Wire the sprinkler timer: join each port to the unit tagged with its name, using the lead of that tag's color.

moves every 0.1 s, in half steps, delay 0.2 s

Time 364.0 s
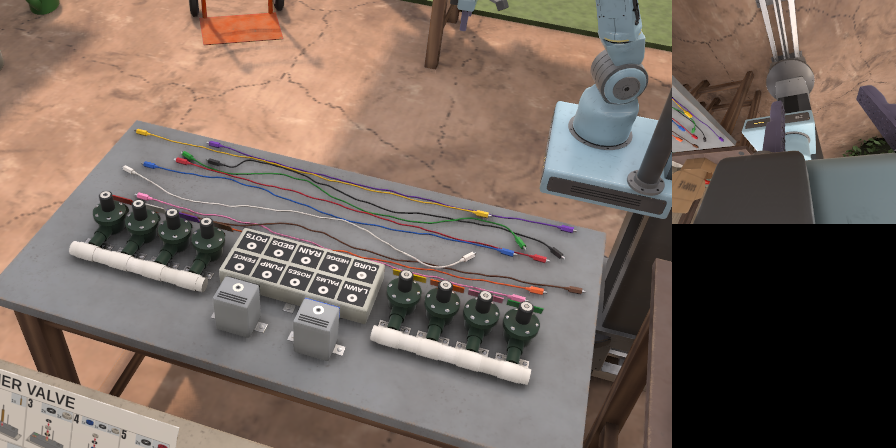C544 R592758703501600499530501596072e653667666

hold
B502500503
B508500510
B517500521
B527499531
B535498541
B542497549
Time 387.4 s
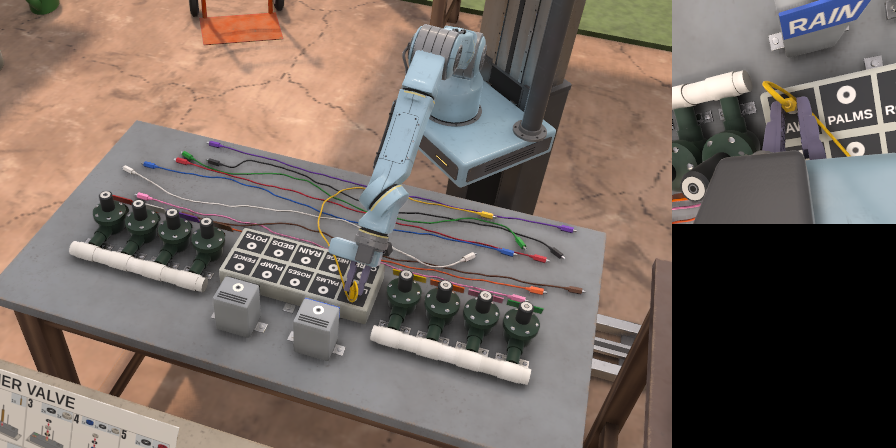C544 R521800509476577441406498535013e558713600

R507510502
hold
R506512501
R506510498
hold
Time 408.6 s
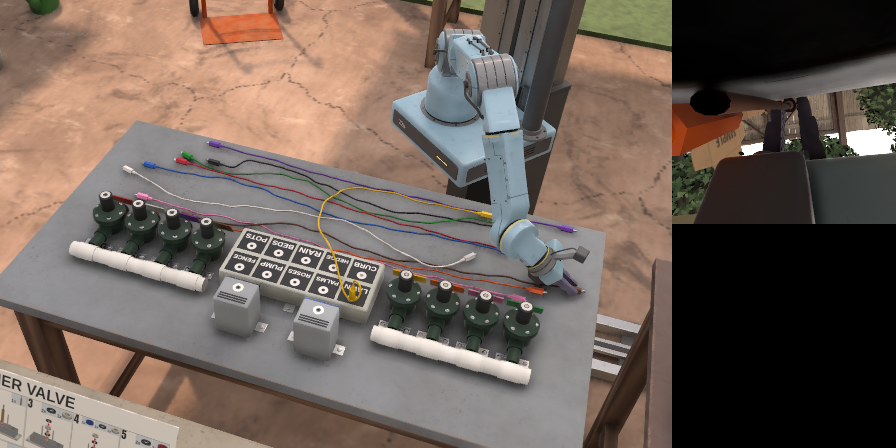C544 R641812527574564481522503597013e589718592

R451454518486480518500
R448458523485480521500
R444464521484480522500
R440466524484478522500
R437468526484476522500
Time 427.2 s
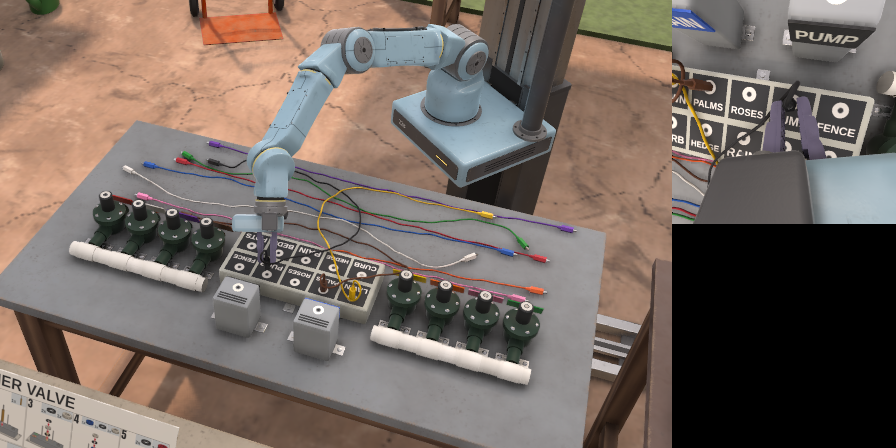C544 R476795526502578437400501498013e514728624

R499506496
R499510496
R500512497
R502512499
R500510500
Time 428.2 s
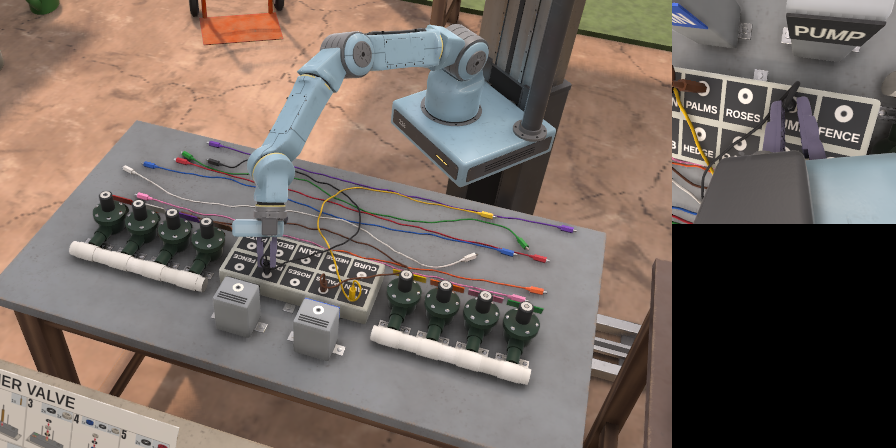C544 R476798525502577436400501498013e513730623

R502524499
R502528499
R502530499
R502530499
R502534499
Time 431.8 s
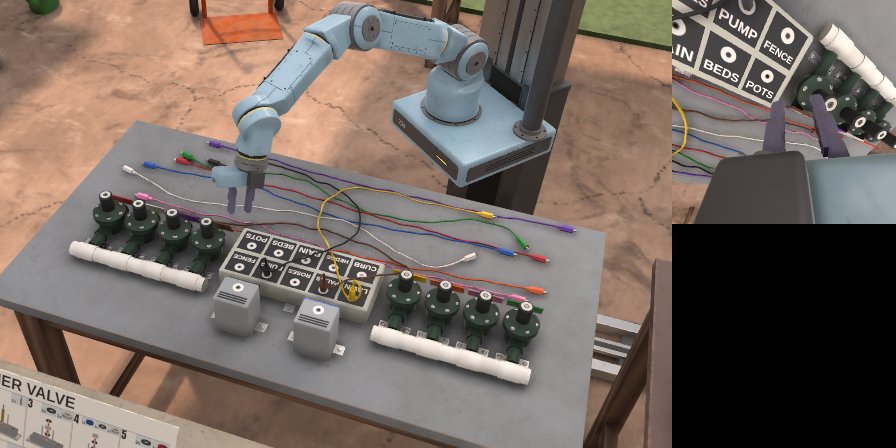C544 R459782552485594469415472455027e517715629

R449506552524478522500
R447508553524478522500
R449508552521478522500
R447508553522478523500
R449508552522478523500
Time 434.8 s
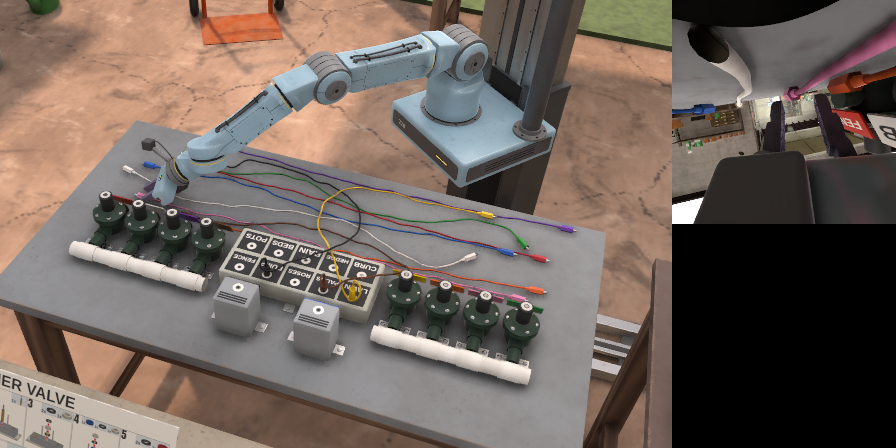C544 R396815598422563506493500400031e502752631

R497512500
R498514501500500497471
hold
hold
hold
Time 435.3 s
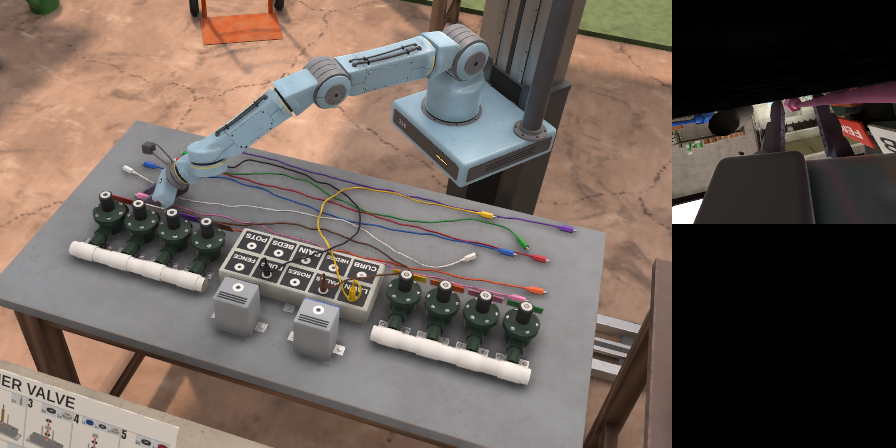C544 R396816598422563504494499400029e502754631

hold
hold
hold
hold
hold
hold
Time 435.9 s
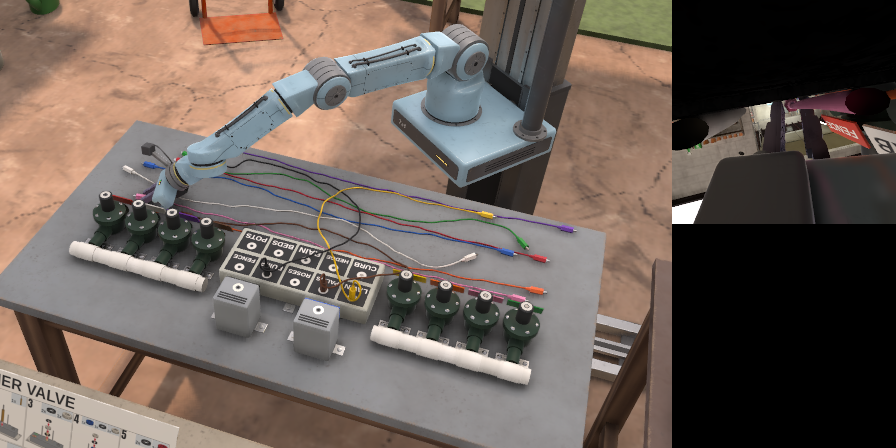C544 R395816597422562504494499400014e502754631

R500502500500500500500
hold
R498502501
hold
R500500500
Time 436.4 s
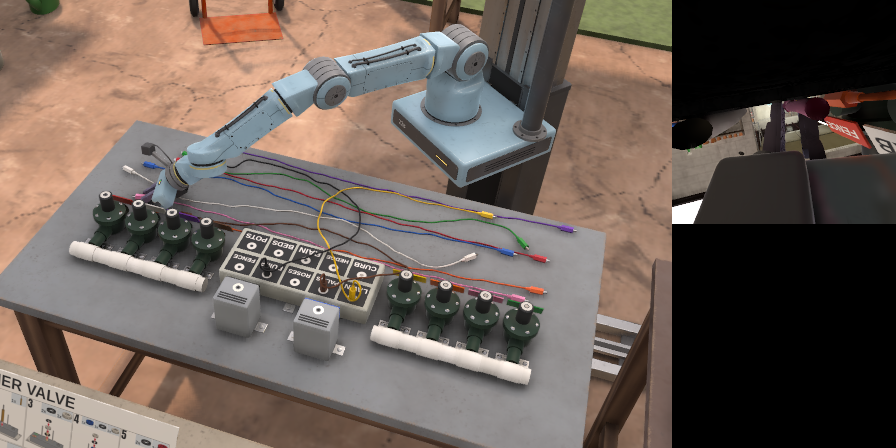C544 R395816597422562504494499400013e502754631

hold
hold
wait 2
R500500500500500500510
hold
hold
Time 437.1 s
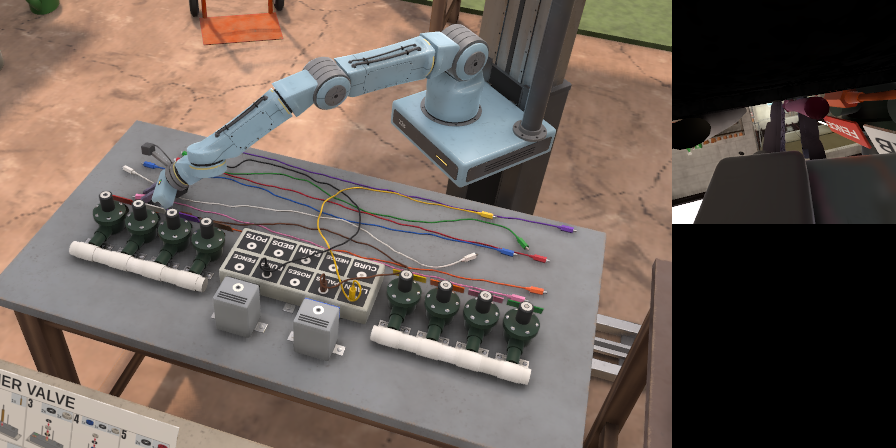C544 R395816597422562504494499400013e502754631

hold
R501496502502500499503
R505486504502502499500
R514474502
R525460497
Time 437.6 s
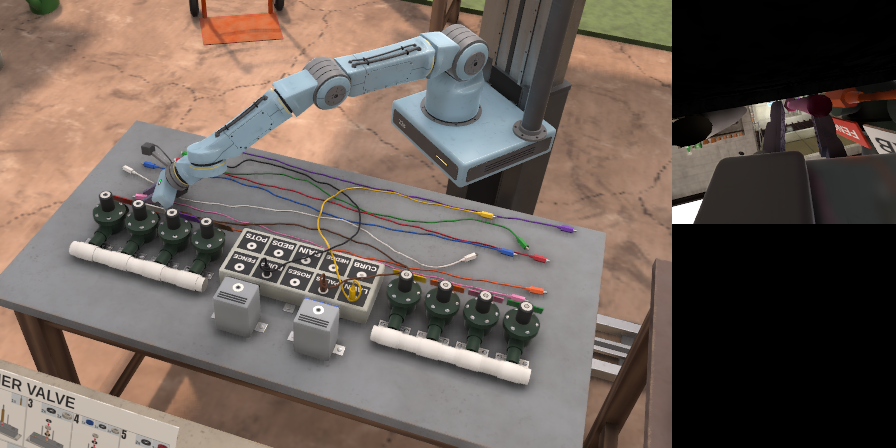C544 R396815597422563505494500400027e502752631

R534456495
R532466496
R522480499
R512492499
hold
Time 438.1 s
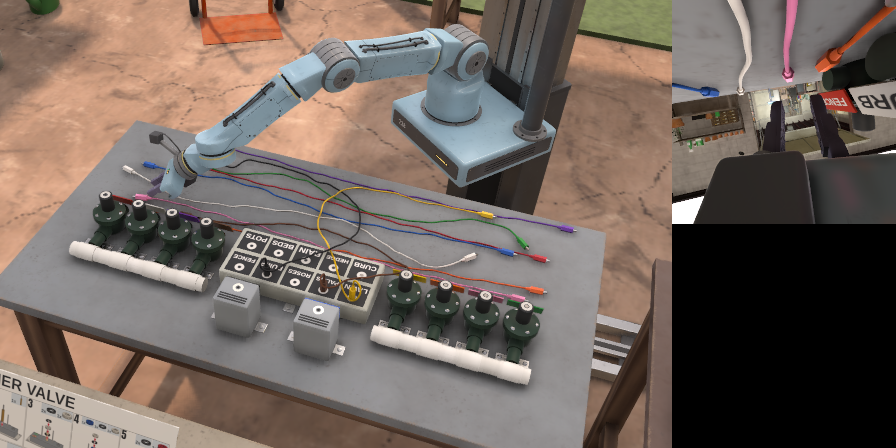C544 R403806596422563505493500400026e508737627

hold
hold
R486510501500496500503
R471518501500494500500
R461528504502492499500
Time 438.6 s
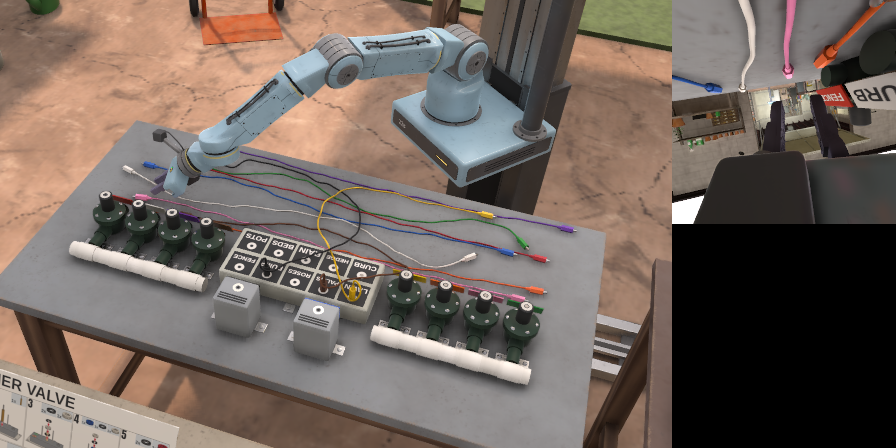C544 R403806596422563504495500400029e507738628

R462532503502492499500
R474534504500494500500
R487534502
R496526498
R499522498
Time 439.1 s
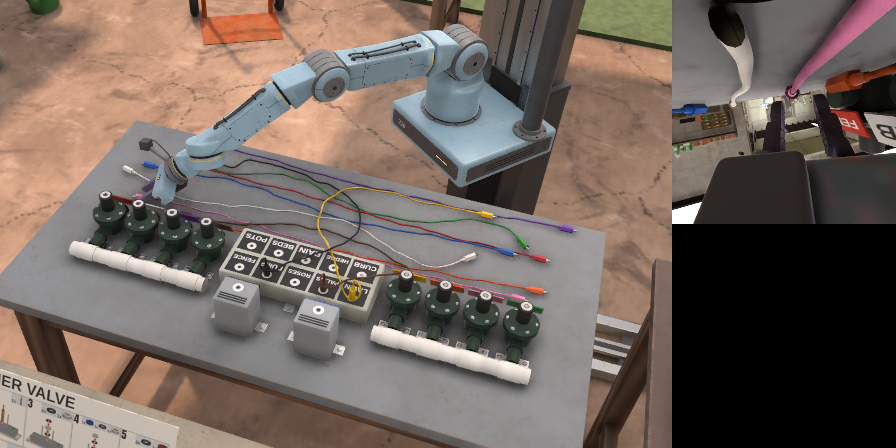C544 R395815597422563500500500400029e501752633

hold
R500512500
R498512501502500499471
hold
R500512503
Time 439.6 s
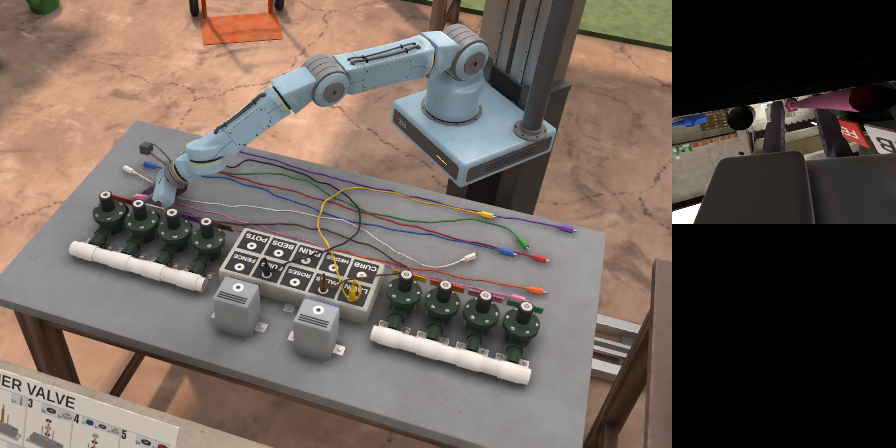C544 R395816596422563499500499400027e501754632

hold
hold
hold
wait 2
R500502500500500500500
hold
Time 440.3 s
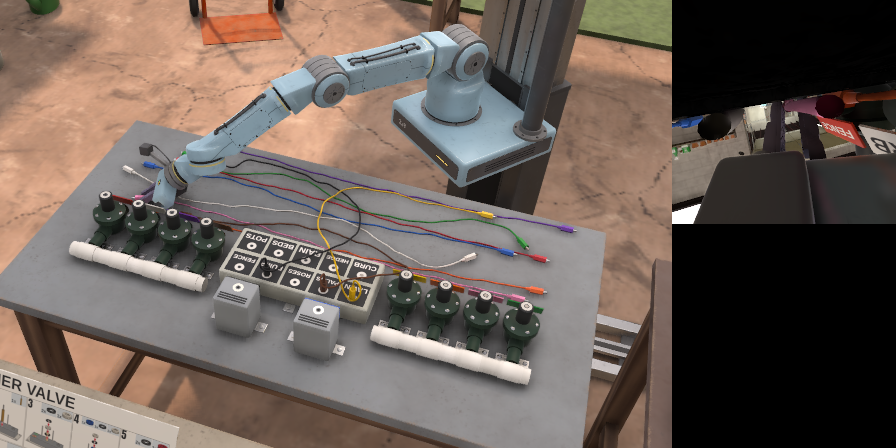C544 R395816596422562499501499400014e501754632

hold
R498502501
R500500500
hold
hold
hold
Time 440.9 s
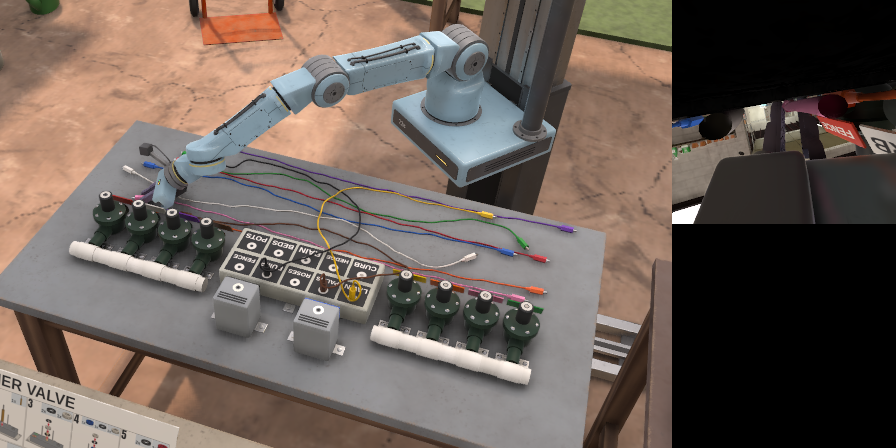C544 R395816596422562499501499400013e501753632

R500500500500500500510
hold
hold
hold
R500498500500500500504
R504490502502502499500
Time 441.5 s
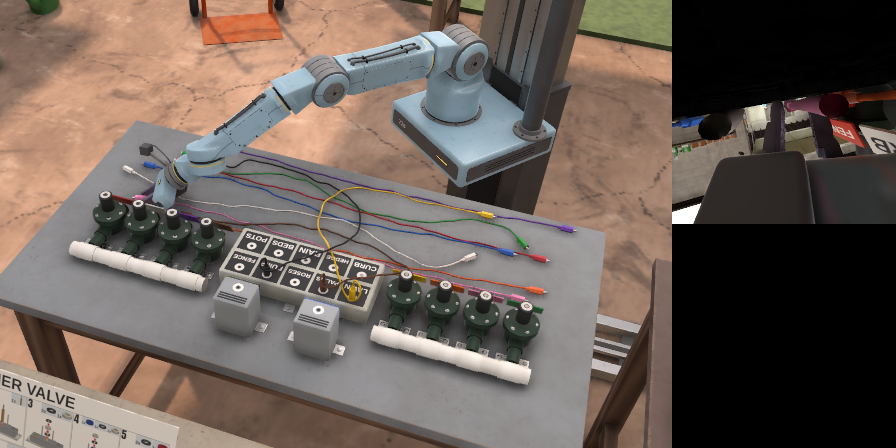C544 R395816596422562499501499400024e501753632

R508478504
R521464502502500499500
R532456499
R533462498
R527476500
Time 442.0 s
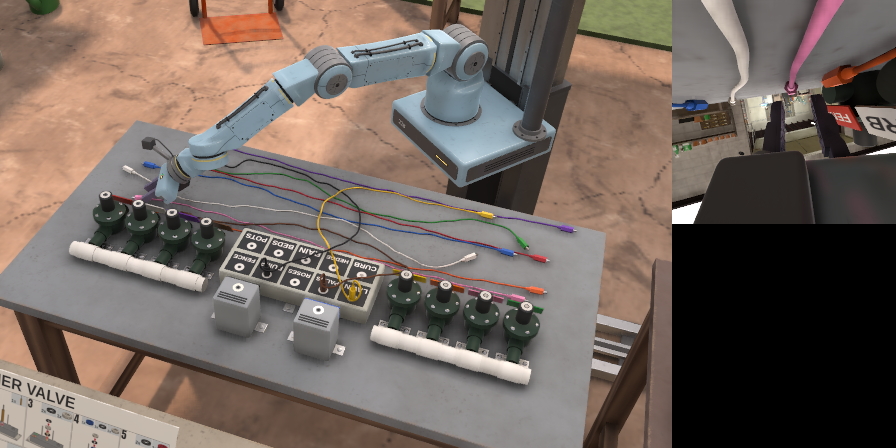C544 R399809596422563500500500400027e504742630

R516490501
R506496501
hold
hold
R487510499500498500500
R473522500500494500500
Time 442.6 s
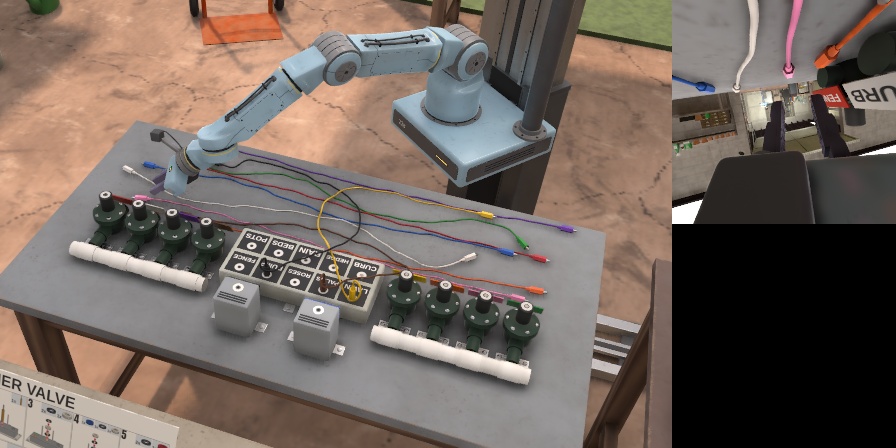C544 R403805596422563500500500400027e507736629

R463534500500492500500
R464536499500492500500
R474536499500494500500
R486534501
R496528501
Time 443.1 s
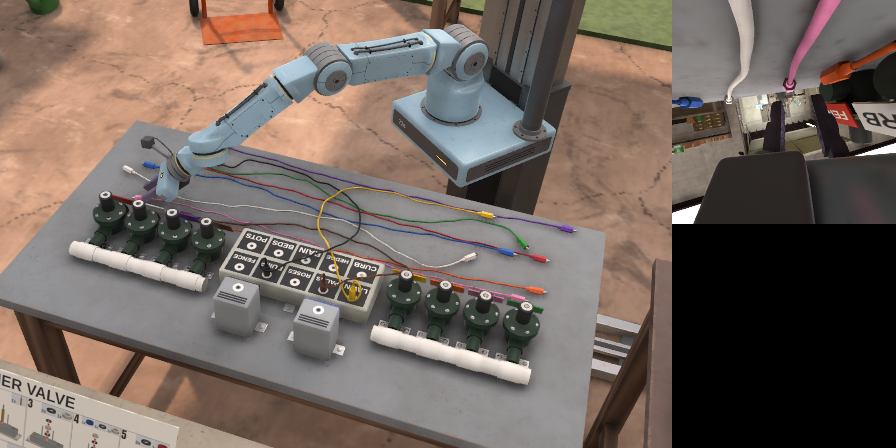C544 R395813596423563496505500400027e501750634

R499522498
R500520500500500500503
R498520501502500499474
hold
hold
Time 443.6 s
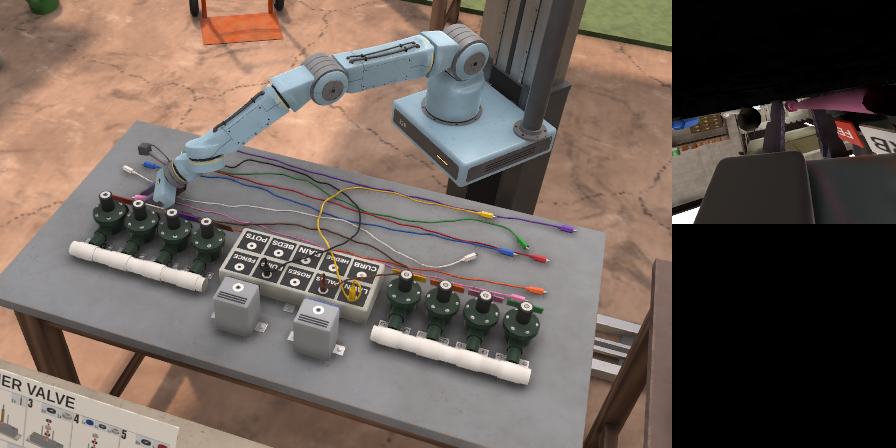C544 R394816596422562495506499400027e500753634

hold
hold
hold
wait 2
R497502500500500500500
hold
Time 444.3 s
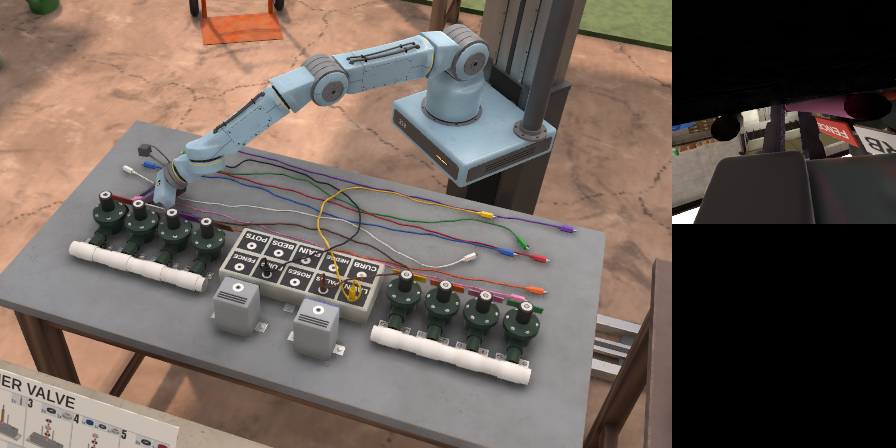C544 R394816595422562494507499400014e500754633

hold
hold
R500500500
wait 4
R500500500500500500510
hold
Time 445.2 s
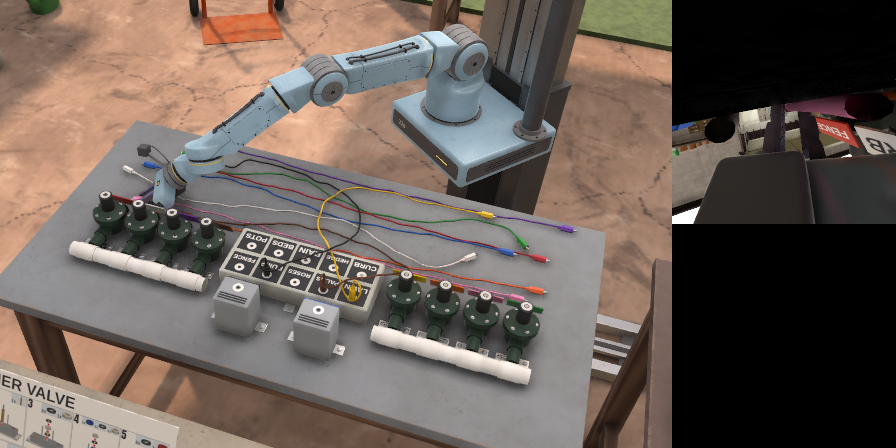C544 R394816594422562494507499400013e500754633

hold
hold
R501496502502500499503
R506490505503502498500
R515476504
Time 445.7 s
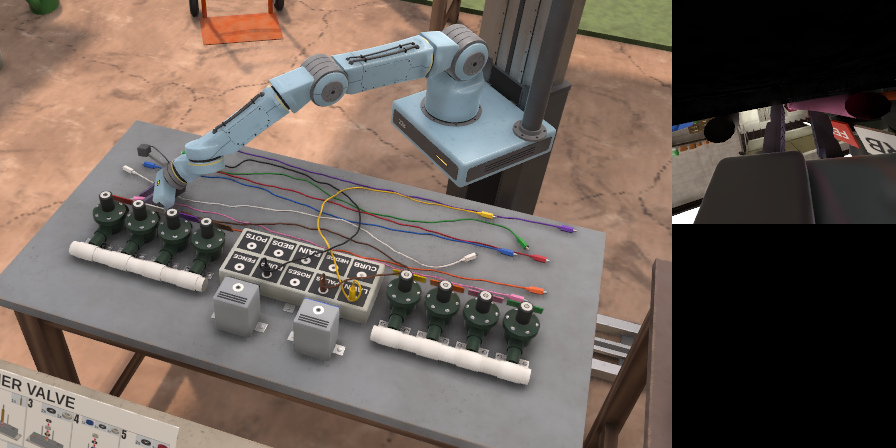C544 R394816594422562494507499400025e500753633

R527458500
R534454500
R533464501
R522482503
hold
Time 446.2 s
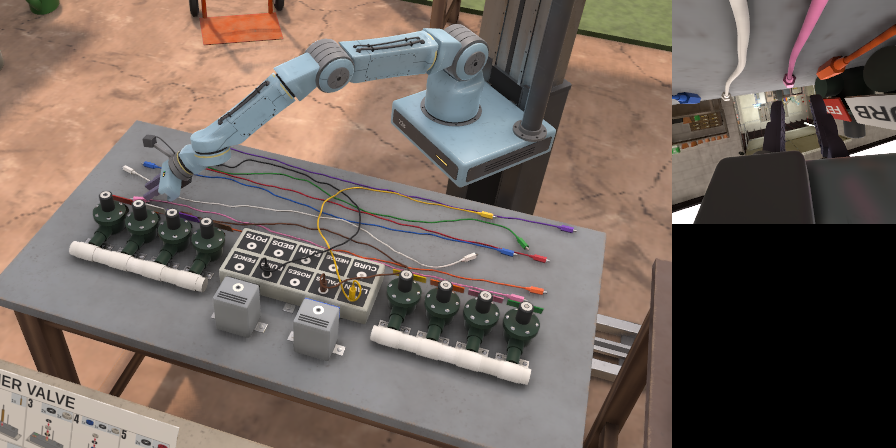C544 R400807595422563495506500400026e505738630

hold
hold
R500500500
R499500498
R489506498500494500500
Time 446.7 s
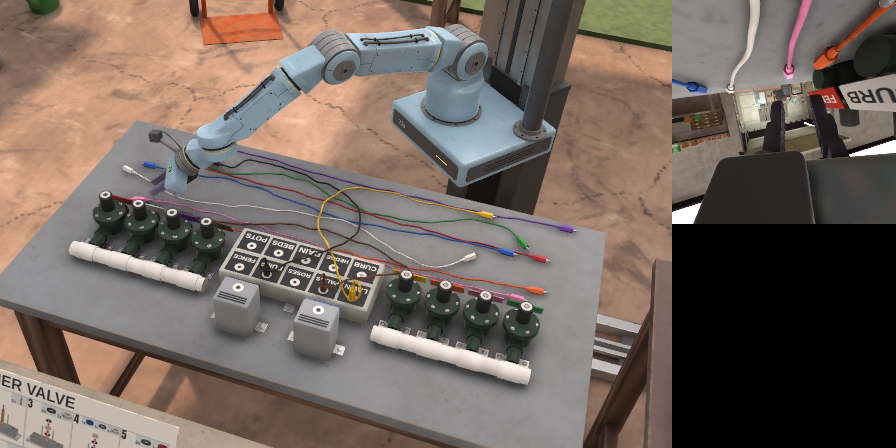C544 R402806595422563496506500400026e506736630

R477516499499488498500
R466524500499484498500
R462528498500482500500
R471532501500486500500
R484532502
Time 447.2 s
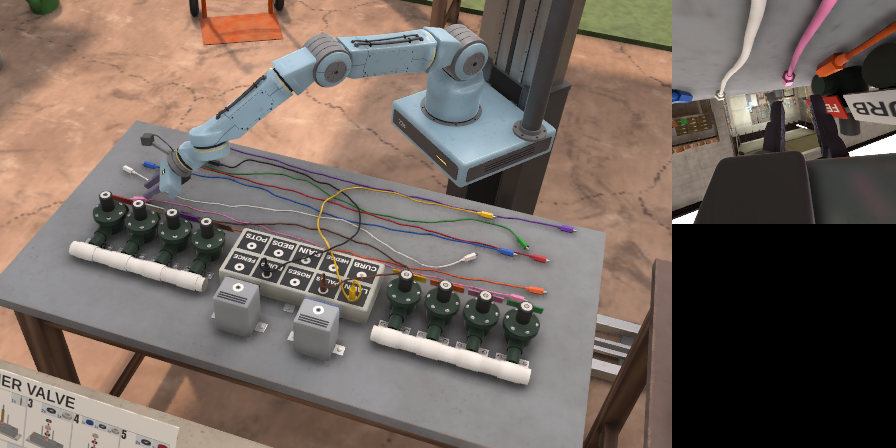C544 R395810595424563487517500401026e500744637

R493526498
R498524497
hold
R500508500500500500503
hold
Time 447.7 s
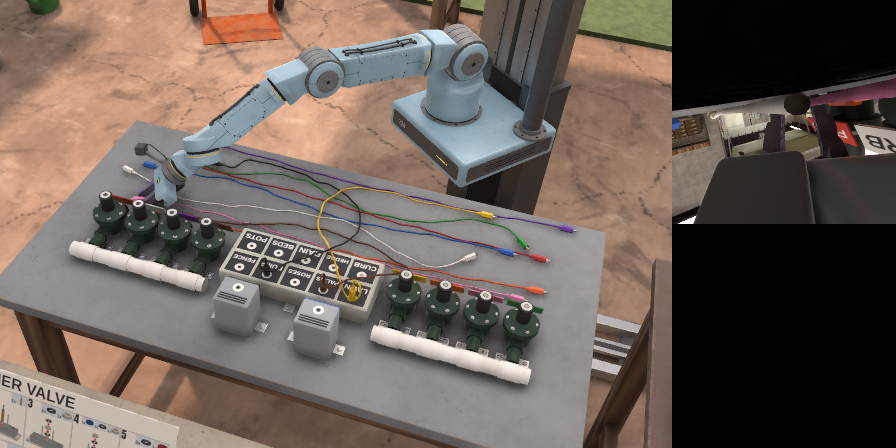C544 R393816595424563485519499402026e498752638

R502508499502500499473
hold
hold
hold
hold
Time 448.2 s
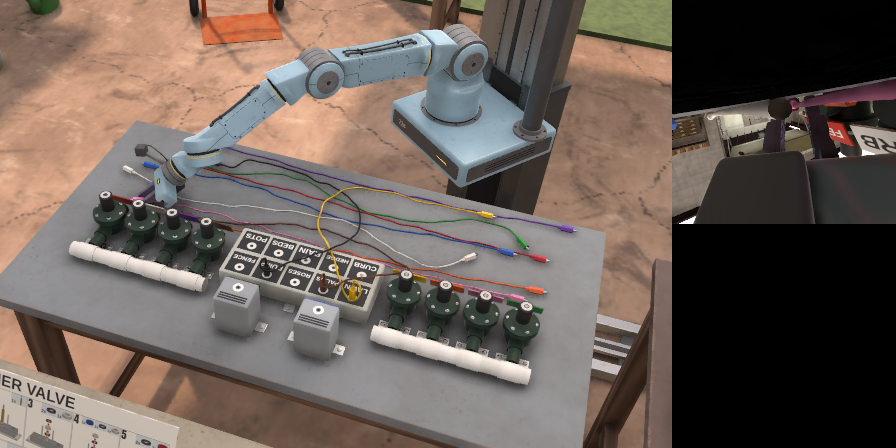C544 R393816594424563484520499402014e498752638

hold
hold
hold
R508488504502508496500
R516470501501514492500
R527454493499520488500
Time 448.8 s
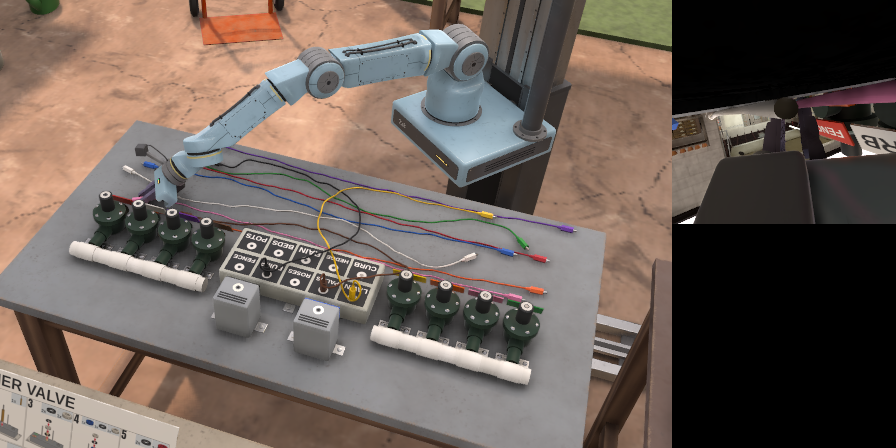C544 R394815595424564486518500402013e498750638

R533456491497522485500
R541460488495524484500
R543464488495526484500
R546466489494528482500
R546470489494528482500
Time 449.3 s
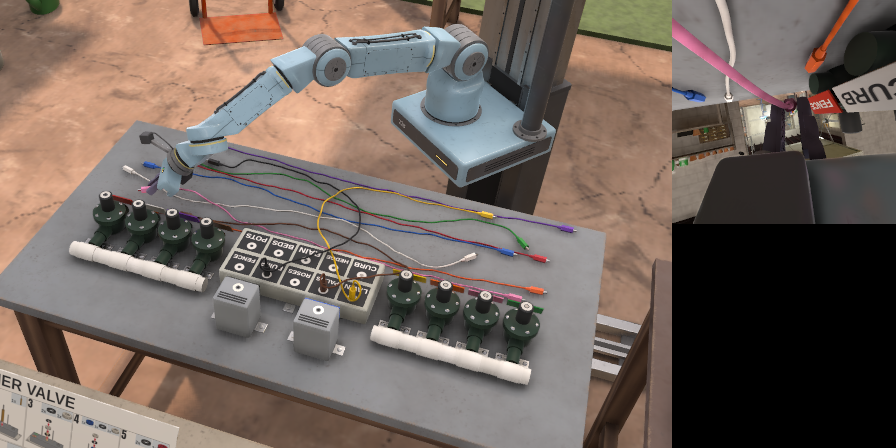C544 R403804592432573499497496400013e503739634

R549472486494528482500
R553472484493530480500
R554474485493530480500
R554474485493530480500
R555476484493530480500
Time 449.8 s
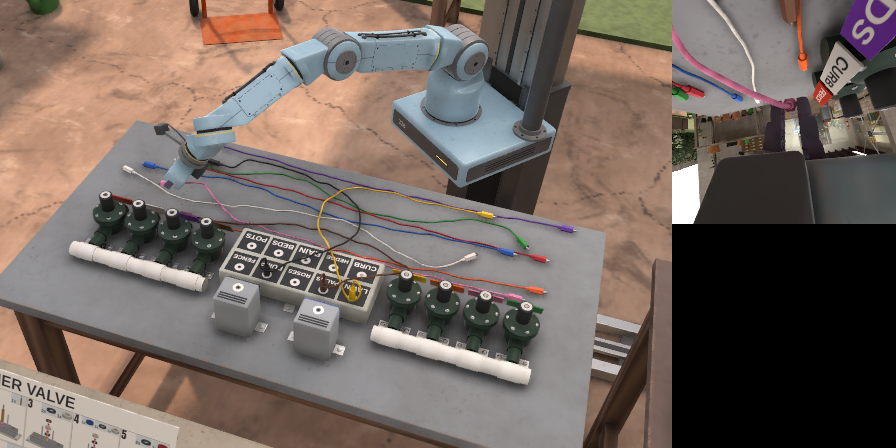C544 R417796588447584511469493405013e508733630

R557476483491532481500
R555478484489532481500
R554478483489530481500
R554482483487532482500
R554482483487532485500
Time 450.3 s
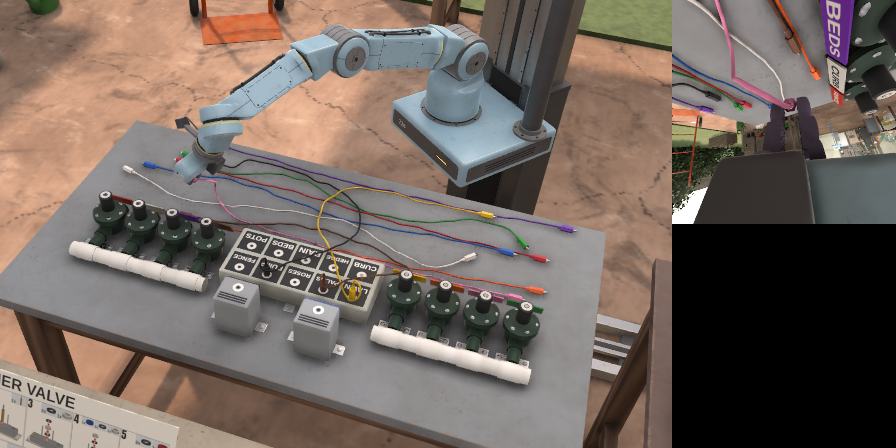C544 R432790583467593515442493419013e511729626

R554482483487532485500
R553484484484530485500
R551486482482530486500
R551486485482530489500
R550488483483530490500
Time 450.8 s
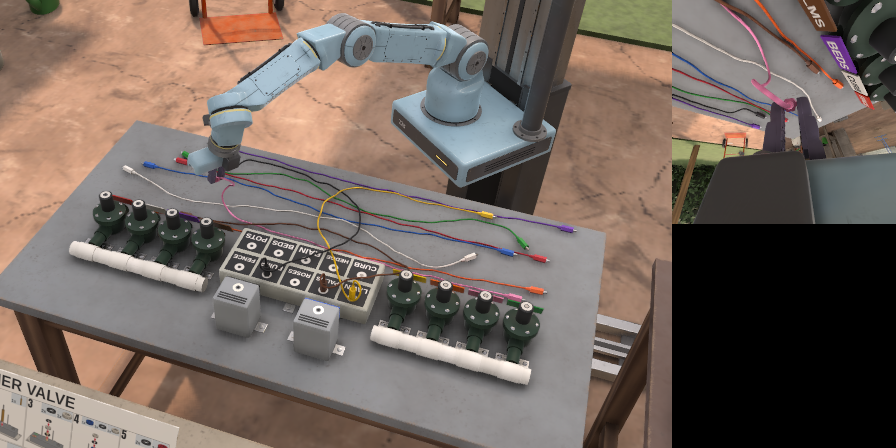C544 R447785579484598508420492441013e515720627

R550488483480532490500
R548490485480532490500
R547492483480530493500
R547492483480530493500
R547492483478530494500
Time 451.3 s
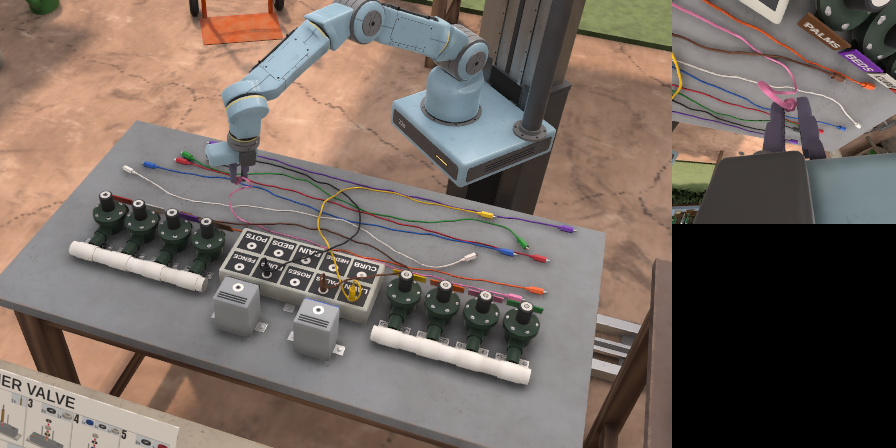C544 R460782574493600494406492468013e519709632

R544492483479530495500
R545494480479530495500
R544494475478530497500
R543494474478530497500
R543494471479530498500
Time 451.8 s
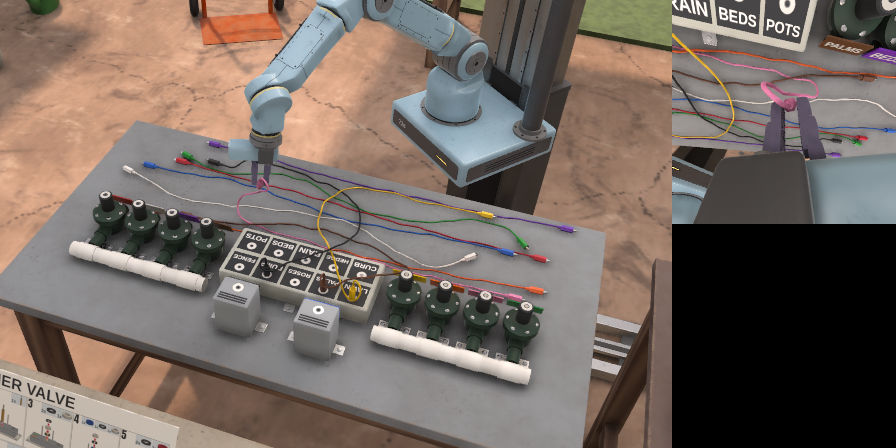C544 R473780568493597476400493498013e525698637

R540498466479530498500
R538498460479530498500
R536500454479530498500
R533502444478532501500
R527504436480530503500
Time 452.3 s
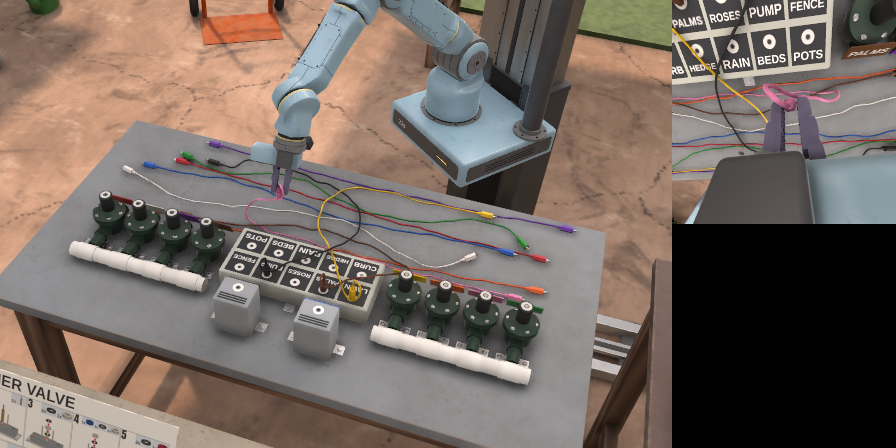C544 R483779558486591460404498528013e533692635

R521510420481530504500
R516516404480530507500
R514522401483526507500
R510528409486522508500
R510538419490518507500
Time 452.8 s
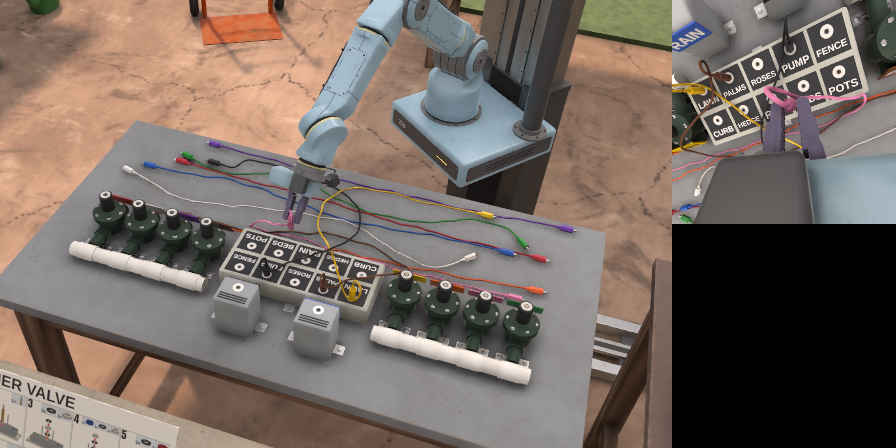C544 R489783536470582451415501553013e544698618

R510544429494512505500
R507544448495506504500
R506540464497504502500
R504524482
hold
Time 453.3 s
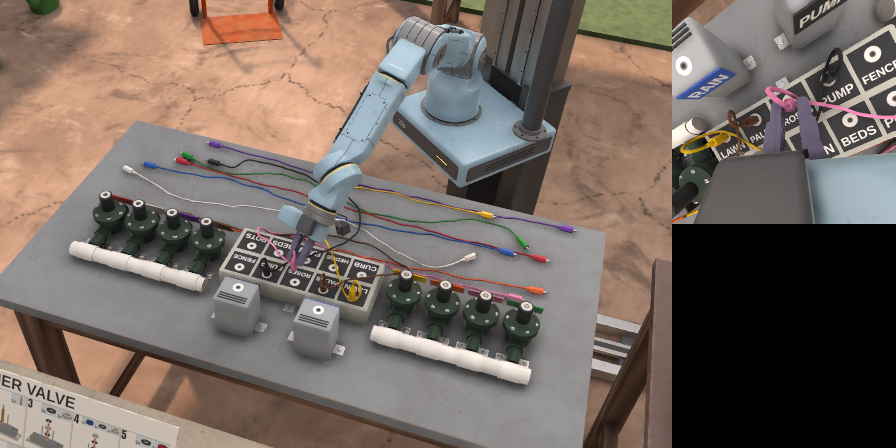C544 R491794519462578450422501562013e551713603

hold
hold
hold
R498504501
R498510501
R498512501
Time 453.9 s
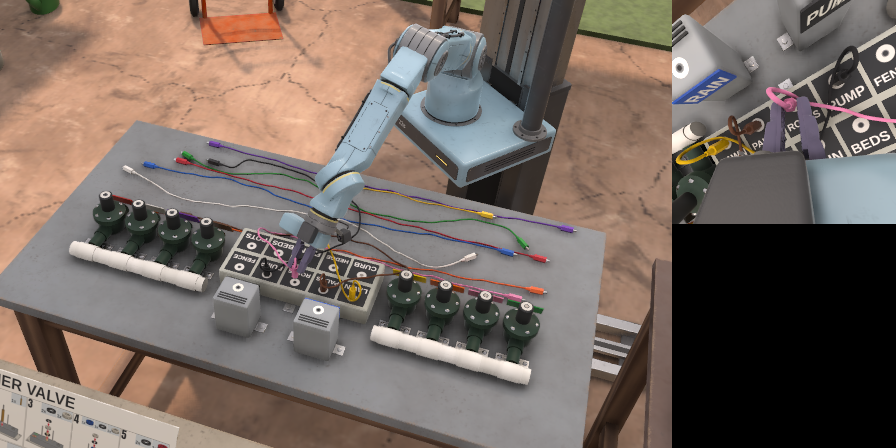C544 R491795519461578450422501562013e551715602

R498512504
R498510504
R498510501
R500510500
R500510500
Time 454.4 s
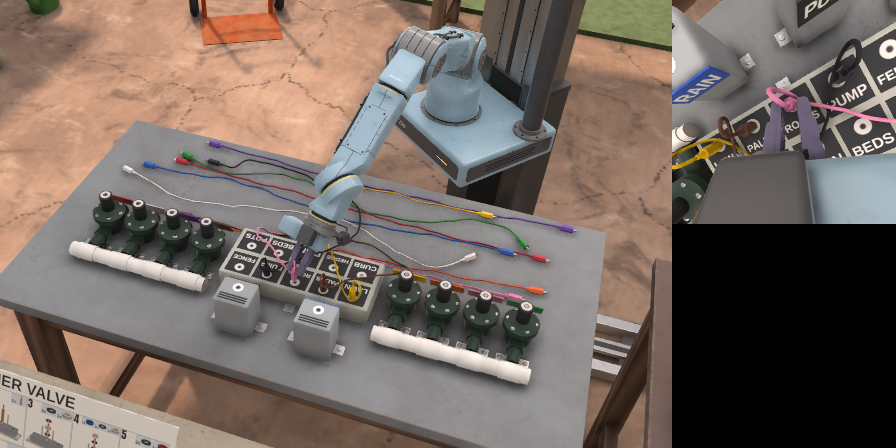C544 R490798519461578450422501562013e551716601

R500514500
R500520500
R500524500
R499522498
R500526500
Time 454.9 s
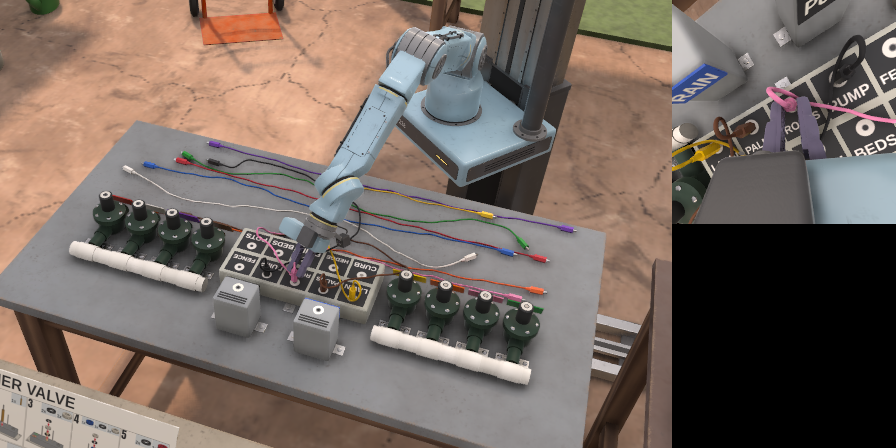C544 R490800519461577450422501562013e551717601

R500528500
R500526500
R500532500
R500536500
R498538501
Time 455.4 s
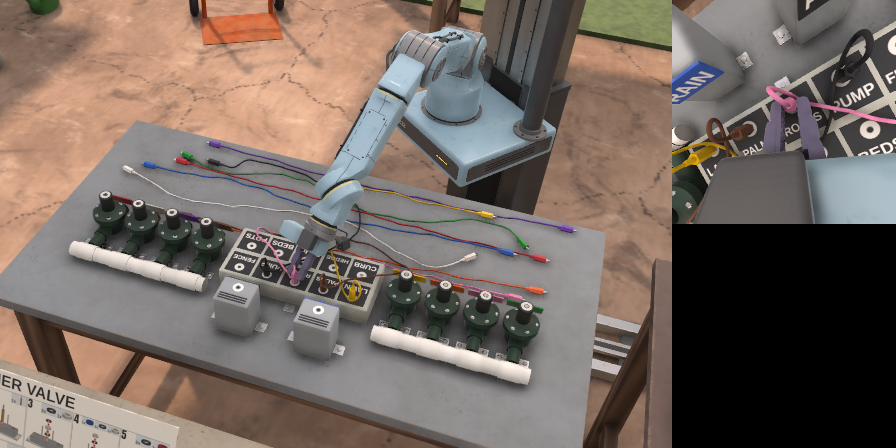C544 R491801519460576449422501562014e551718600

R500538500
R499502498503500498500
R499502498
hold
hold
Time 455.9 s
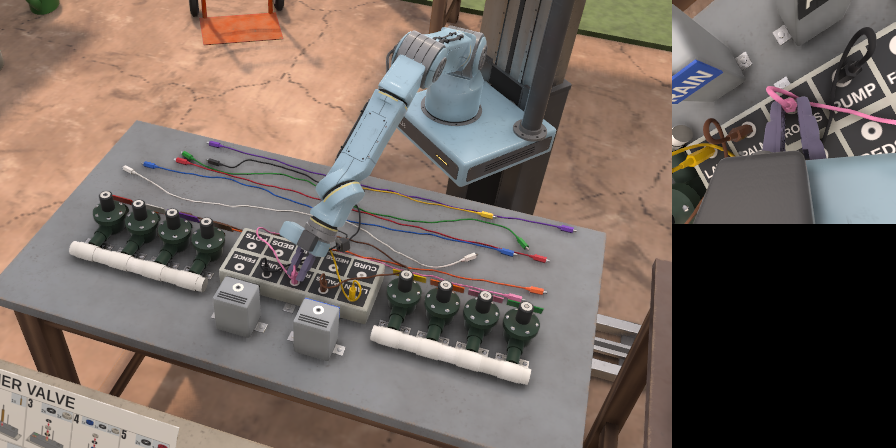C544 R490802519460577449422501562013e551718601

hold
hold
R498500501502500496500
R498498501
hold
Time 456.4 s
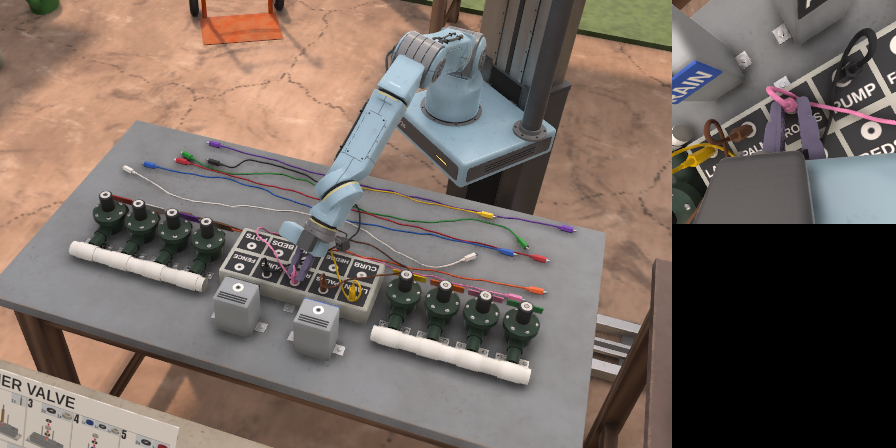C544 R490802519461577450422501562013e550718601

hold
R500498503500500500513
hold
hold
hold
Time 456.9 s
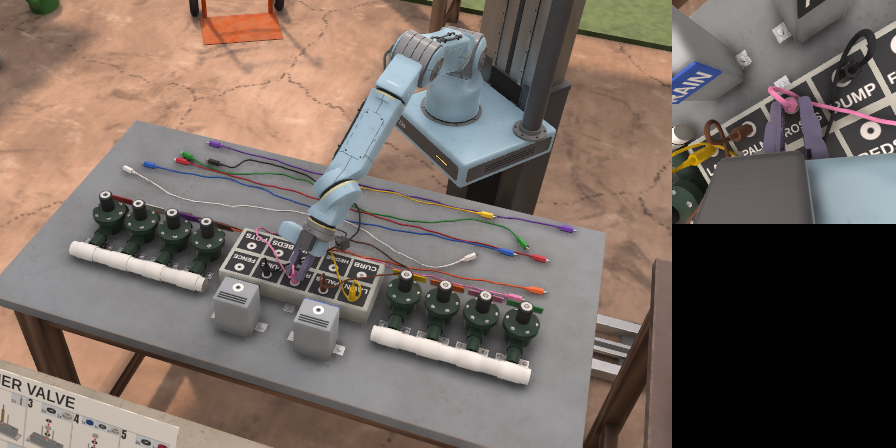C544 R490801519462578450422502562025e549717601

hold
hold
R509480509500502500500
R517458517500504497500
R524432520503508490500
R527426520506512481500
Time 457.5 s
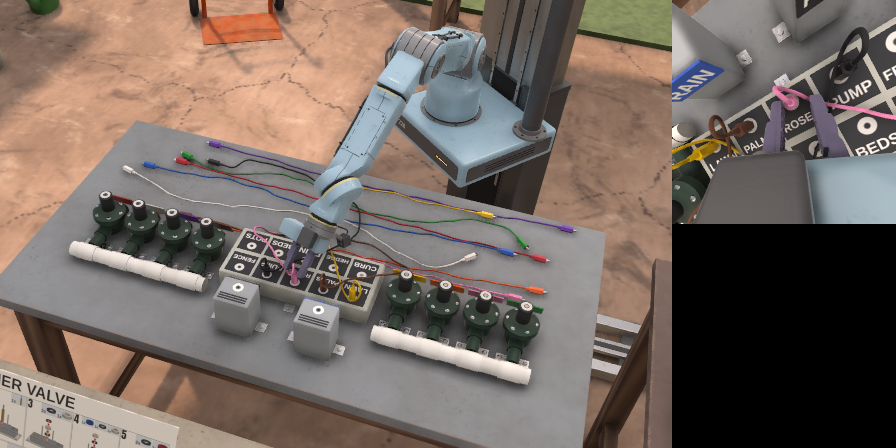C544 R492797521462578450422502563026e551713603

R545438524508514474500
R564462527509516469500
R580482525508520467500
R587492528508520467500
R590498528510520466500
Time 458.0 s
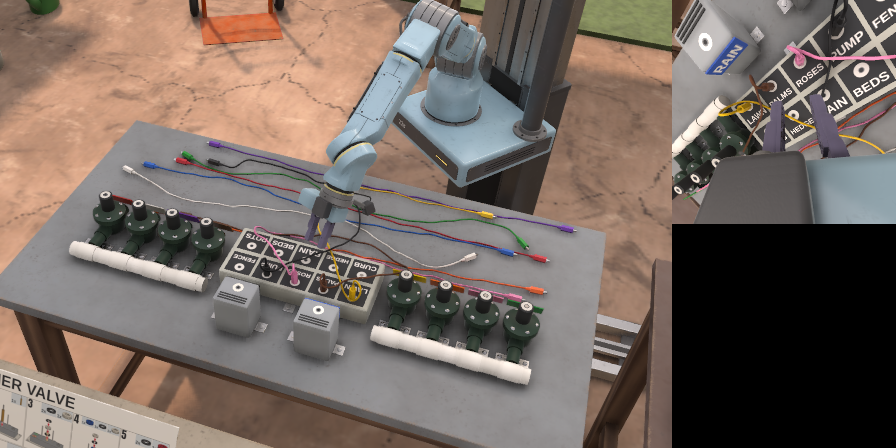C544 R506783528475588460434515574026e559701609

R593502529510520466500
R596506529510520466500
R594506528509518469500
R594506528509518469500
R597508528510518466500
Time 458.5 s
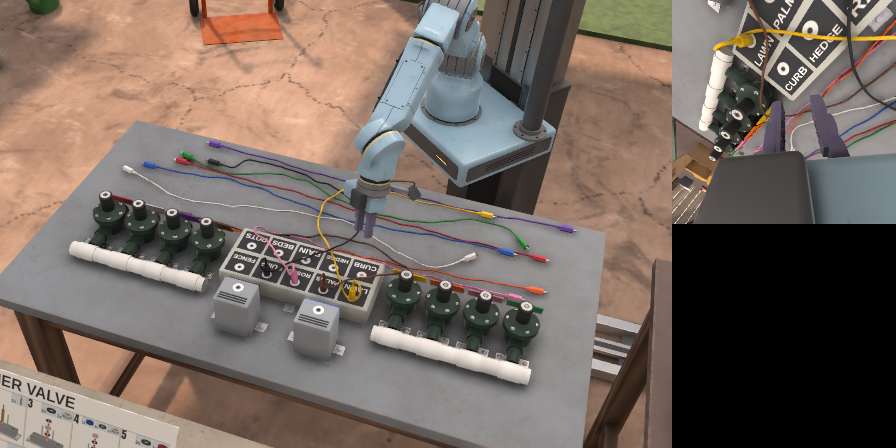C544 R531783535498595470456525586026e566693612

R600508528510520466500
R600508528508520467500
R599508527508518467500
R597510528510518466500
R596512526509518469500
